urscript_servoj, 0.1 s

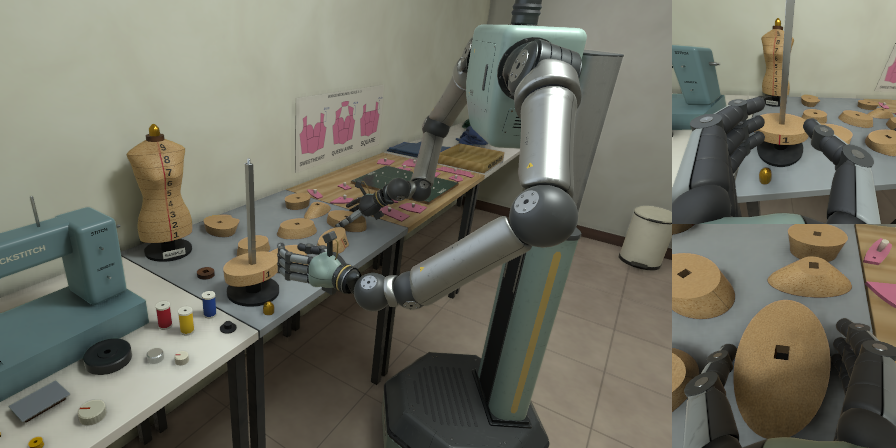R joints 14 45 -86 101 68 -56 134, 447 -300 29, 71 -32 -62, -35 -93 8, 115, tips 0 -66 146, 23 66 147, 0 66 147, -23 66 147. L joints 15 59 -64 85 32 30 149, 568 275 181, 77 -63 0, -63 -77 -1, 45, tips 0 32 145, 23 -30 146, 0 -31 146, -23 -30 146. Torso joints 821. Base. Camera 452 1197 674, 2 -91 -41, -100 -4 5
servoj([0.2520, 0.7908, -1.5009, 1.7680, 1.1905, -0.9839, 2.3306]) # right
rq_move(23) # right
set_thumb([0.000, -0.066, 0.146]) # right
set_index([0.023, 0.066, 0.147]) # right
set_middle([0.000, 0.066, 0.147]) # right
set_ring([-0.023, 0.066, 0.147]) # right
servoj([0.2531, 1.0354, -1.1188, 1.4910, 0.5657, 0.5316, 2.5943]) # left
rq_move(164) # left
set_thumb([0.000, 0.032, 0.145]) # left
set_index([0.023, -0.030, 0.146]) # left
set_middle([0.000, -0.031, 0.146]) # left
set_ring([-0.023, -0.030, 0.146]) # left
set_torso([0.821])
set_base([0.000, 0.000, 0.0000])

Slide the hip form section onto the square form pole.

servoj([0.2521, 0.7921, -1.5005, 1.7700, 1.1895, -0.9843, 2.3308]) # right
rq_move(26) # right
set_thumb([0.000, -0.065, 0.145]) # right
set_index([0.023, 0.064, 0.147]) # right
set_middle([0.000, 0.064, 0.147]) # right
set_ring([-0.023, 0.064, 0.147]) # right
set_middle([0.000, -0.030, 0.147]) # left
set_ring([-0.023, -0.030, 0.147]) # left
set_base([0.000, 0.000, 0.0001])
